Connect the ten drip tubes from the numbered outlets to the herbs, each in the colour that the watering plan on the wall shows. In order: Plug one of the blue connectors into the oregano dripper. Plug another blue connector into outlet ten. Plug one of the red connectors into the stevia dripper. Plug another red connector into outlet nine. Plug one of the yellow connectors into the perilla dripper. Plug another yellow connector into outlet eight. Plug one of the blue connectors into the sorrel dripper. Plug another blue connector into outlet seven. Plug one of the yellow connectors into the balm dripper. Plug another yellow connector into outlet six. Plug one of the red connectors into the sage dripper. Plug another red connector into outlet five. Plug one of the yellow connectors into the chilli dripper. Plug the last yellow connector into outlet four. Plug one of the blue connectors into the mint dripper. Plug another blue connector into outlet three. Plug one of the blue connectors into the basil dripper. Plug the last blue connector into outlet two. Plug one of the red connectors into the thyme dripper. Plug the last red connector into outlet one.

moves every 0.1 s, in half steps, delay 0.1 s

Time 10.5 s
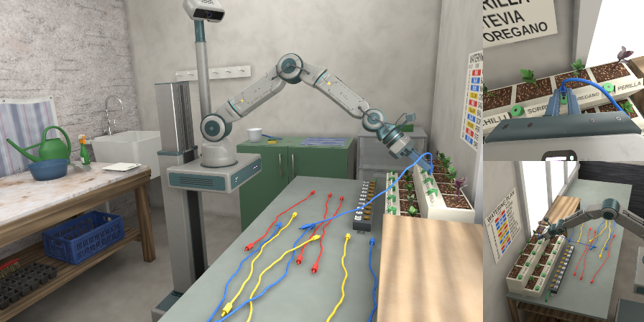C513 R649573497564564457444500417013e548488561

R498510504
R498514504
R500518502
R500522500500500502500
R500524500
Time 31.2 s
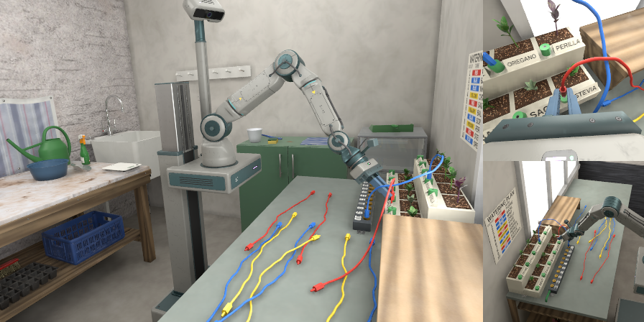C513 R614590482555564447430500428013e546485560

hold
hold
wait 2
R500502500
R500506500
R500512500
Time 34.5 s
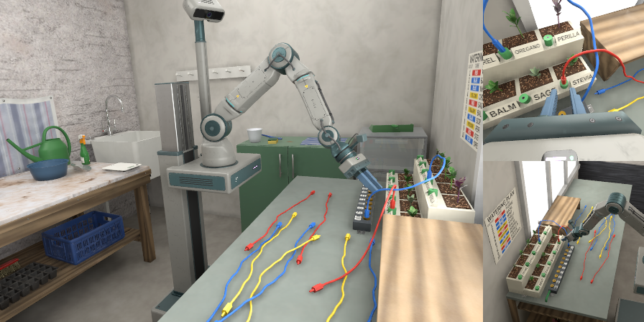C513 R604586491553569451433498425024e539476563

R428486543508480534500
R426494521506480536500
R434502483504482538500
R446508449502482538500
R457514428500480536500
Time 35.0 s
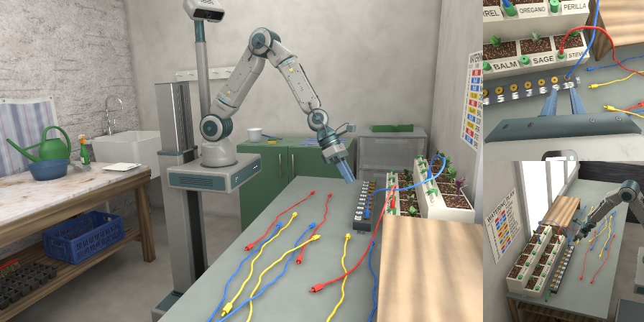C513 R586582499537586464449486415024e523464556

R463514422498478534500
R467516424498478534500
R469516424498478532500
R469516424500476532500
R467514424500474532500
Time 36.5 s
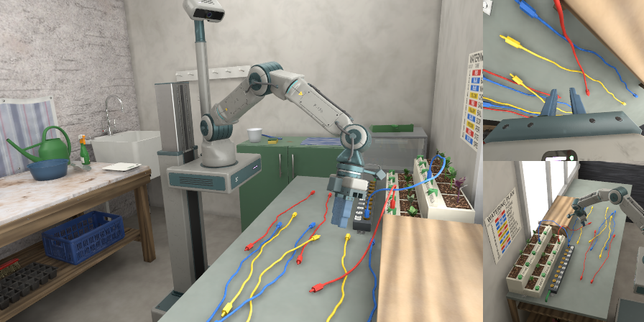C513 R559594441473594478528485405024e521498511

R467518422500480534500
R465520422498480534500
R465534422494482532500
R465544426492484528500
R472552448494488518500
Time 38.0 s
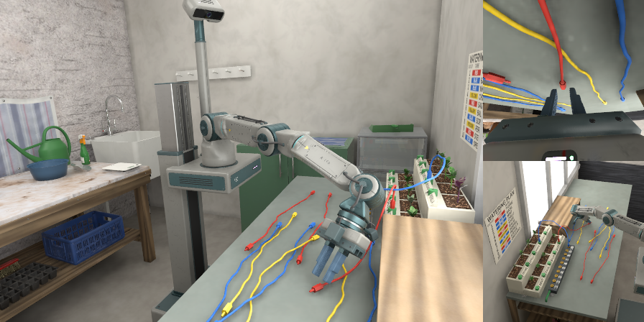C513 R540611412445577467552500415024e525544501

R496520498
R500510500
hold
hold
R500500500500500500476
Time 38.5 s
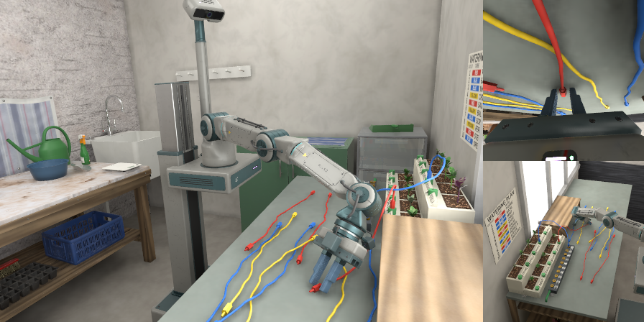C513 R539616411445577466552500415024e524548501

hold
hold
hold
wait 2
R500470504502502498500
R504440512504504494500
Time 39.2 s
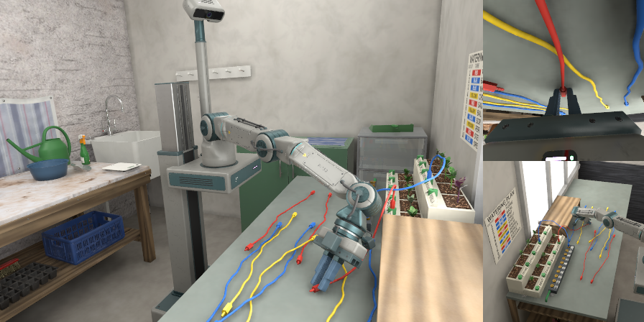C513 R539616411445577466552500415013e524549501

R514426530508510484500
R526440552514516476500
R535458564516520472500
R539474568516520470500e474422500
R539486570514522468500
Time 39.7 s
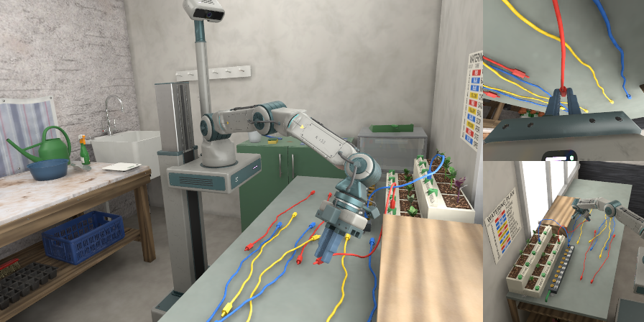C513 R544601420455586478543500410013e522524501

R539490568514522468500
R541492570512520466500
R541490570512520466500
R539490570510520466500
R539492570510520466500
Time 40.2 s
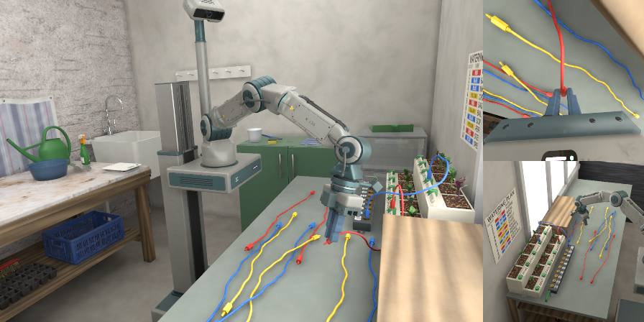C513 R554599437479598494526499403013e514506502

R539492570508520466500
R539490568506520466500
R539490568504520466500
R539490568504520466500
R539492570504520466500
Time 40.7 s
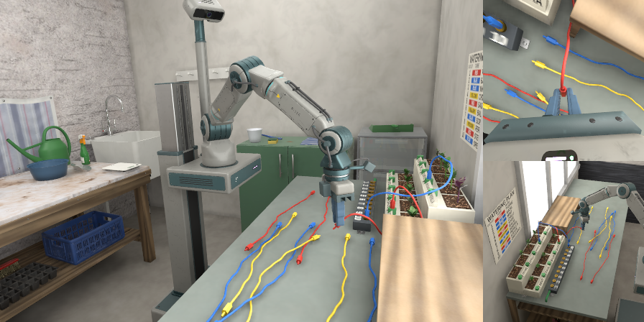C513 R564597455509600500508499400013e505491506

R537492568502520466500
R537492570500520466500
R539490570498520466500
R539492570496520466500
R539492568496520464500
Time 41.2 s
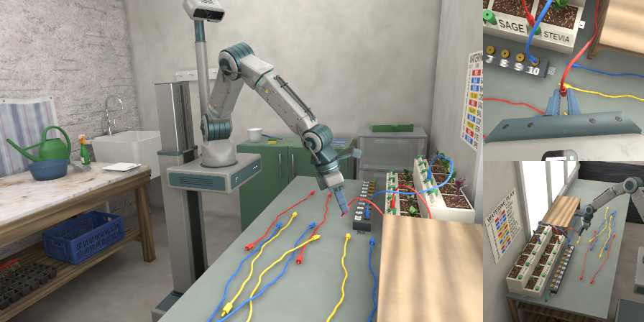C513 R575594473538592495489500401013e498481511

R539492570494518464500
R539490568494520466500
R541494568492520468500
R545500564490520468500
R557512553490518468500
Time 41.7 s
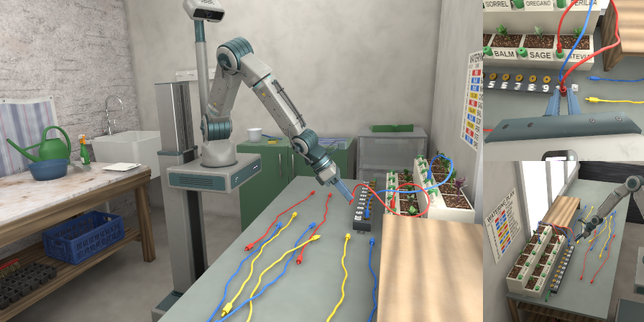C513 R585593490562576481471500404013e497477514

R566526539490516472500
R562536515494512480500
R548534498496506490500
R524520490
R508508496
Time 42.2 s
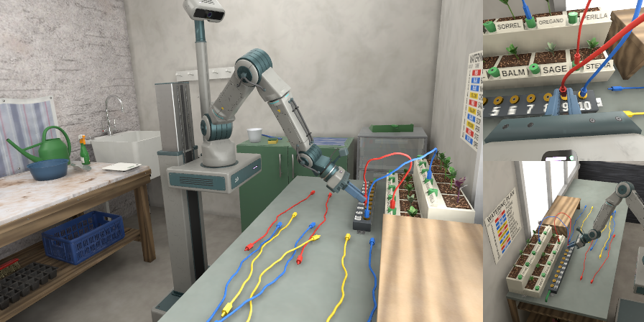C513 R599599498572561468459500409013e511488511

hold
hold
hold
hold
hold
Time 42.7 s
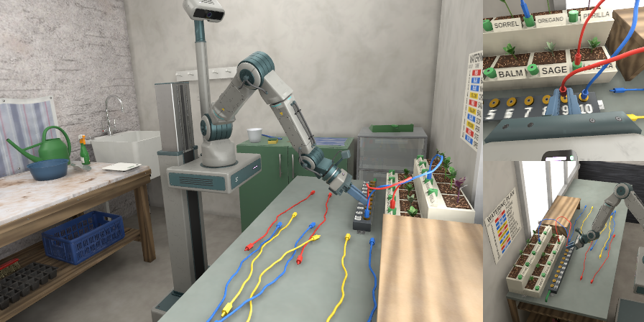C513 R600600497572561468459500409013e512489511

hold
hold
hold
hold
hold
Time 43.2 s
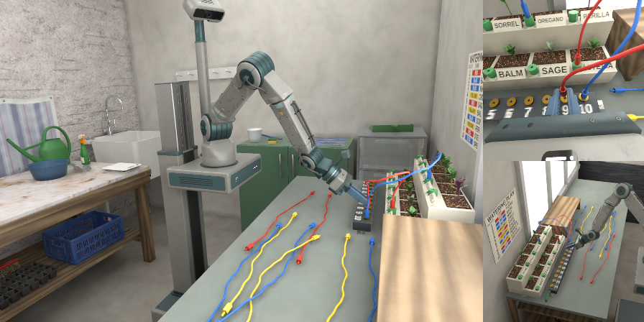C513 R600600497572561468459500409013e512489511

hold
hold
R500504498
R498510498
R498514498
R498516498
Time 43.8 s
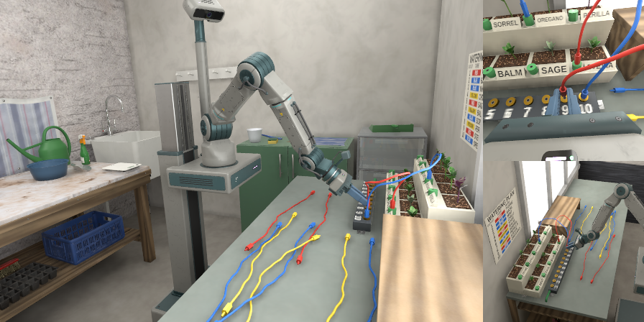C513 R600601497572561468459500409013e513490511

R500520500
R500524500500500502500
R500528500502500504500
R500532500
R500528500
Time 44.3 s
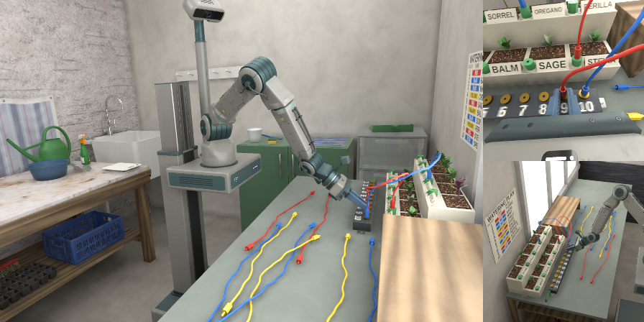C513 R600605497572561467459500409013e514493509

hold
R498510500502500504500
R498502500502500502500
R498498500
R498496500
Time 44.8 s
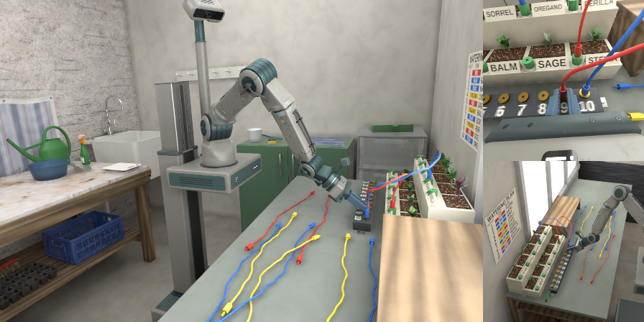C513 R600606497573560468459500409013e514495508

hold
hold
hold
R498498500498500498511
hold
hold
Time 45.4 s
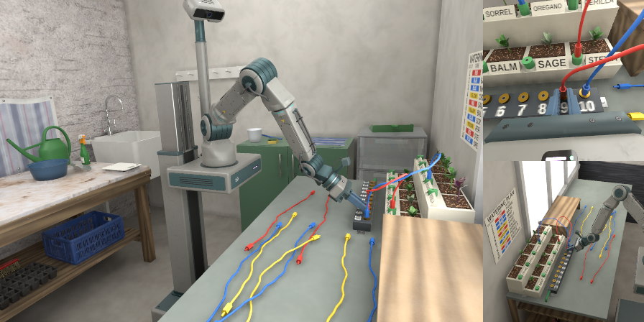C513 R600606497573561468460500409013e514494508

hold
hold
hold
R496498502
R476480510502502502500
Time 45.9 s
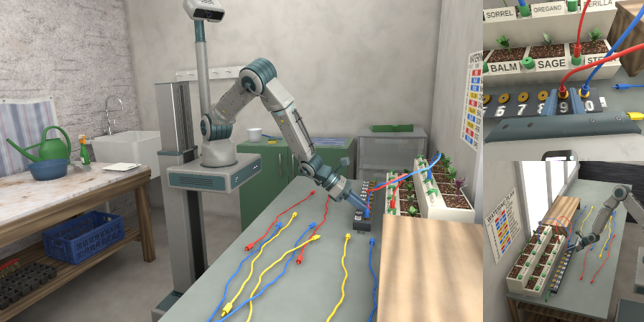C513 R600606497573560467459500409024e514494508

R456462514502504504500
R446456511508512510500
R446464501514522518500
R454472490518526520500
R458478486520526520500
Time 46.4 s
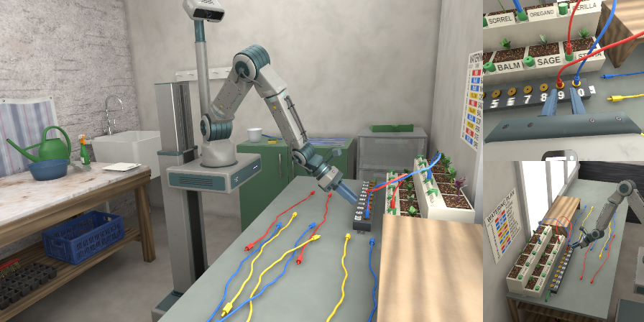C513 R590598499566567465452502413024e509481516

R462484478524526518500
R464484476526528516500
R466486474528528514500
R466488472528526510500
R466490470528526508500
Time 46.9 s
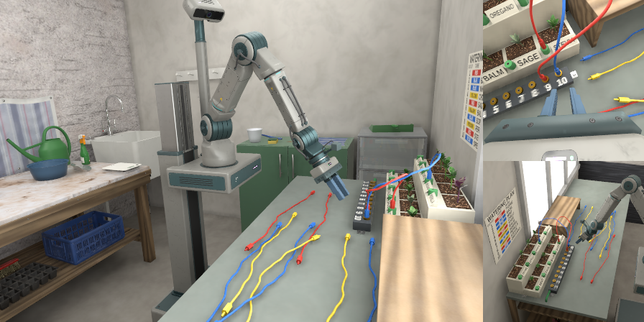C513 R580593494547582468431511428024e509470528

R466490470528526508500
R470488472526528506500
R470490472526528504500
R468490470526528504500
R468490472526528504500
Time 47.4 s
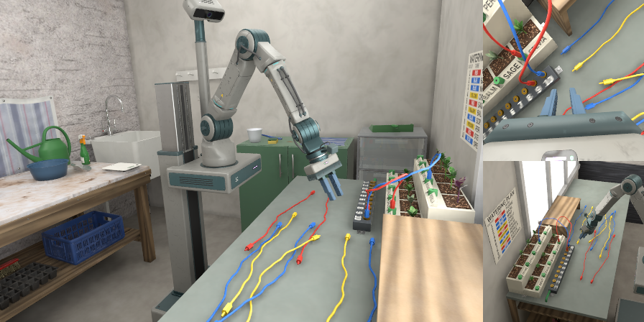C513 R571590487537591480416523451024e512467535

R470490474526530504500
R468490472526530504500
R470490472524530504500
R470492472524532504500
R470492474524532504500
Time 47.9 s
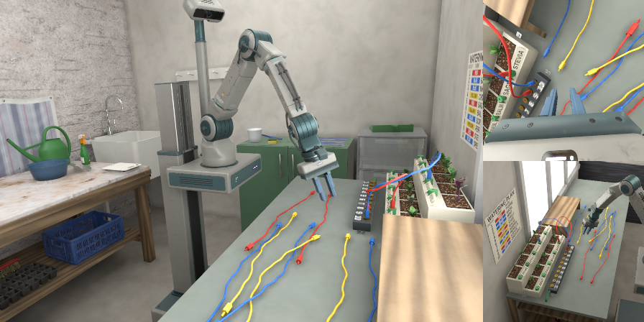C513 R563587479531595493406529481024e514468535

R468492474524530506500
R468490474524530506500
R470490474524530506500
R470494472524528506500
R470496472526528506500
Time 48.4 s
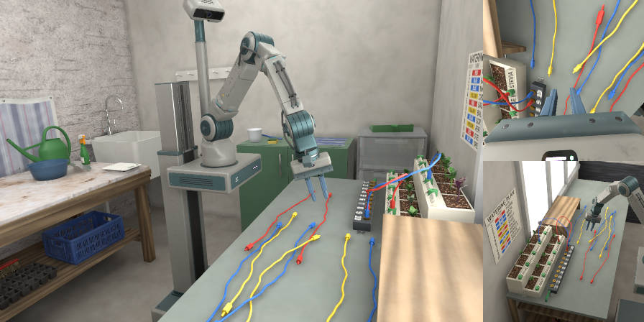C513 R555585473527596506404526514024e515471531

R470502474526528506500
R470508474526528504500
R474520478528528502500
R478530482528528502500
R484536488528528500500
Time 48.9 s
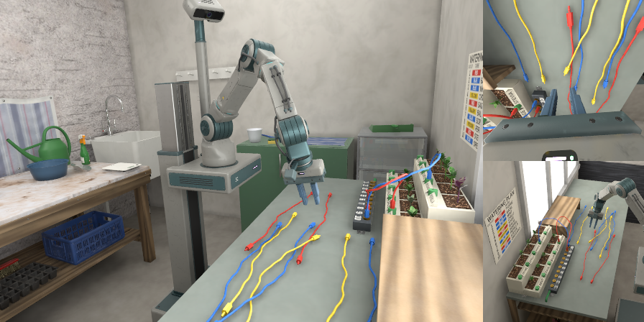C513 R547586466527594522411515542024e515479522

R490540494528526498500
R496542496528526494500
R500546500526528492500
R500548502524528490500
R502548504522526488500e488548462
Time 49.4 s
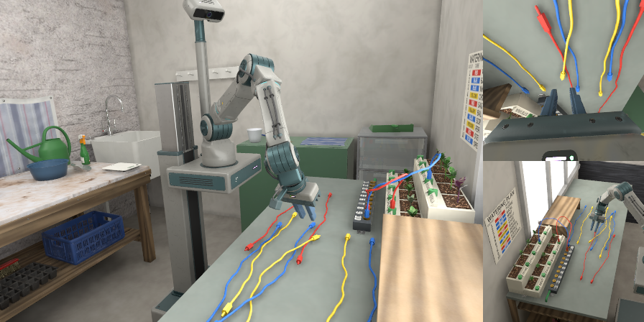C513 R545597464537585537424504565024e513491510

R504552504518520490500
R502552504510512494500
R502534502
R500512500500502498500
hold
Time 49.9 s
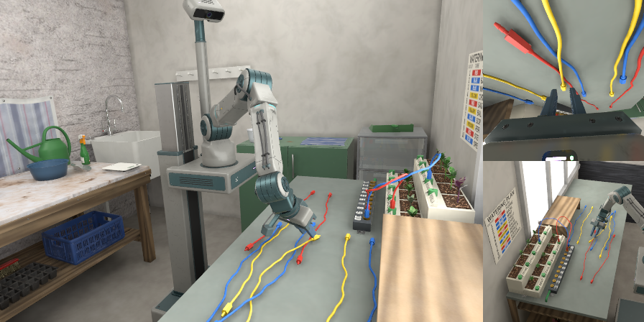C513 R546609465549577542435500576024e511502502

hold
R516502510
R530508522
R532514524500502500500
R522516518
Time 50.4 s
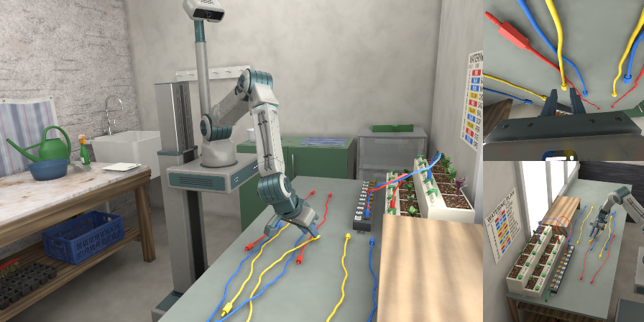C513 R549610467549577541435500576024e512501503

R512518508
R506516502
R508510492
R512504486
R510506490
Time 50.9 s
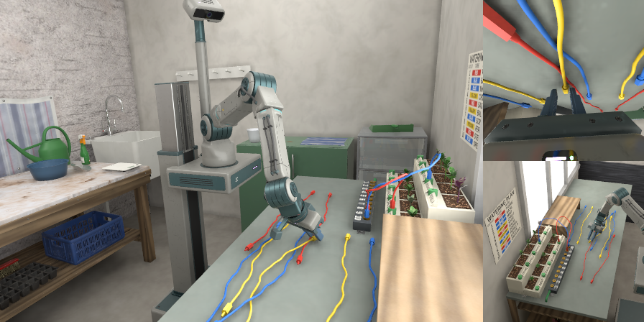C513 R552614469550577541436500577024e514504503

R506508496
R500506498
hold
R500500500
R500500500500500500476
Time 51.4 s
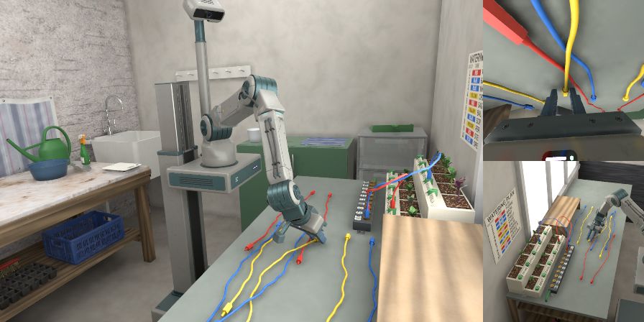C513 R554615467550577541436500577024e514506502

hold
R500500500
hold
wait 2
R500468502500498502500
R500434506498498504500
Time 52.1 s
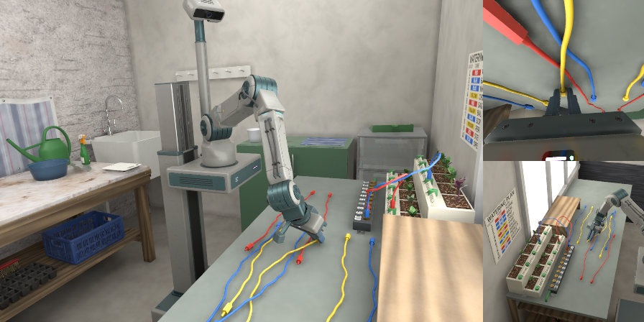C513 R554615467549577541436500577013e514506502

R500410522494492506500
R500410544490486510500
R501428570486478514500
R499450594482474518500
R499470608480472518500
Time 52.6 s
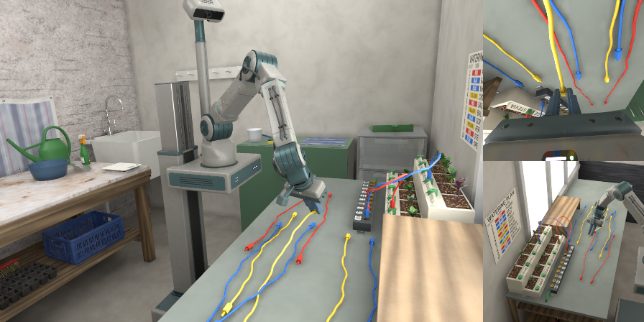C513 R554595478538584539427501569013e516487515

R499478612480470518500
R499484612478470516500
R499484610478472516500
R499484610476472514500
R499484608476472512500
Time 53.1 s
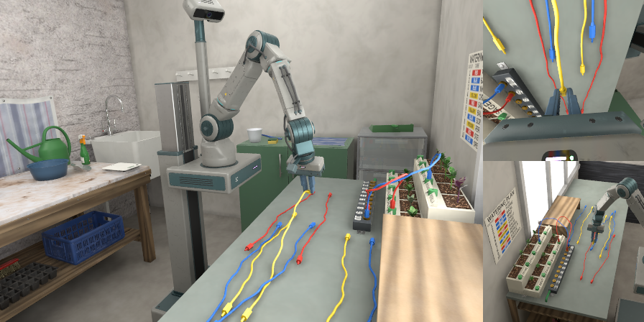C513 R554590507516594528413500549013e520469540

R499484608476472512500
R501484606476472510500
R511480602474474508500
R527476592474474506500
R556468551474472506500
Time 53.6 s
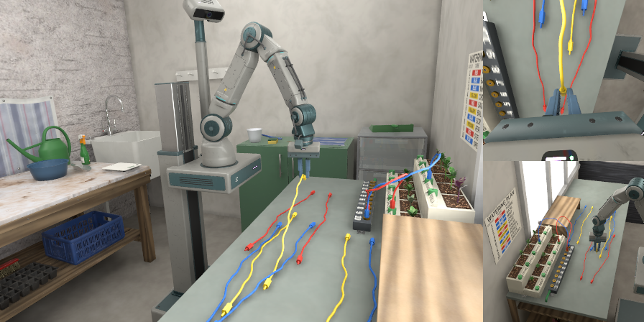C513 R556585535503600508403501526013e516458565

R584464507474472506500
R600464471474472504500e542522546
R602466455472472502500e546528536
R600468449472472500500
R599468445472472498500
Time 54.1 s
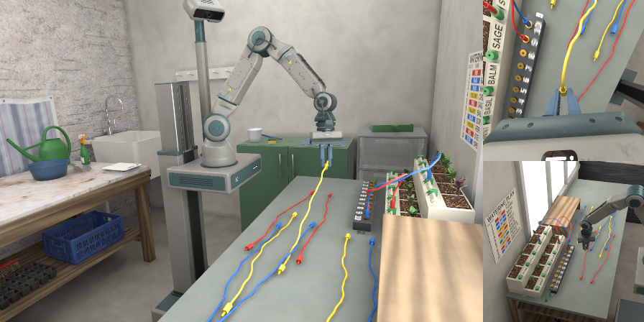C513 R578576533499599485400499501013e523460580

R595470439472472496500
R591474433472470494500
R585482425472470492500
R581486417472472492500
R577490411472472490500
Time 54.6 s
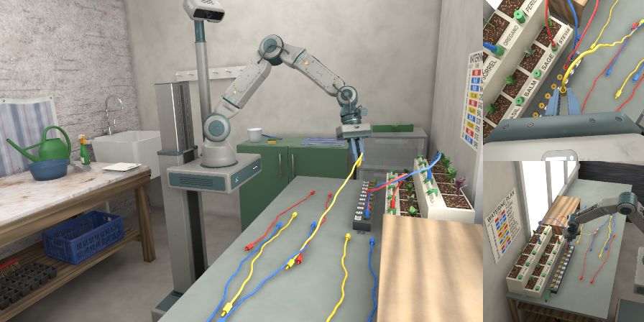C513 R602570516510592462403500475013e534468581

R573492409472470488500
R569494407474470488500
R569494407474472486500
R571494405476472484500
R571498407478472484500
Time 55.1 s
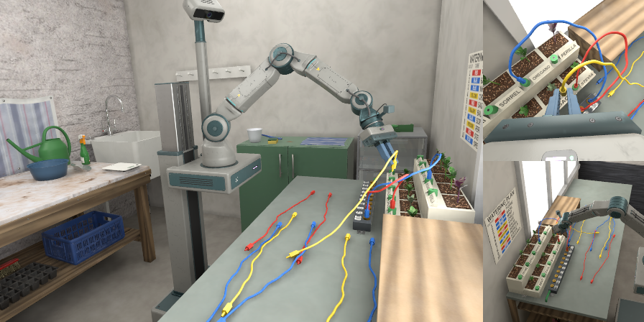C513 R621567493529579446412500452013e543477574

R569508407482476486500
R563522415486484490500
R547532434492492494500
R532534456498496496500
R514522478
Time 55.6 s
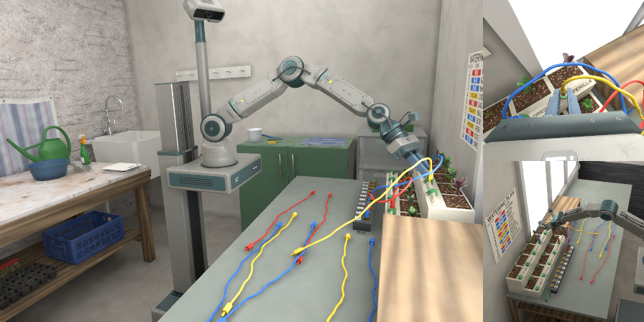C513 R637572473544569442421499439013e550491558

hold
hold
hold
R500500498
hold
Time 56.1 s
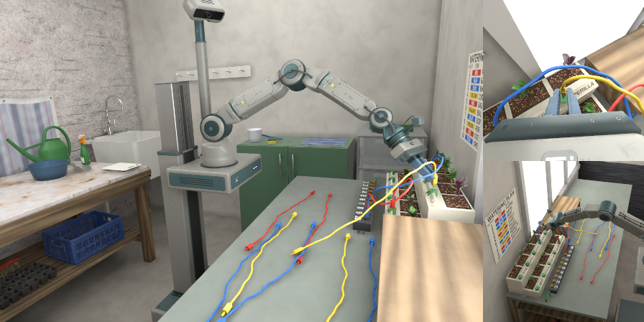C513 R638573471545569443421500439013e551494555

hold
hold
hold
R500502504496500502500
R500506506
R500510506496500502500
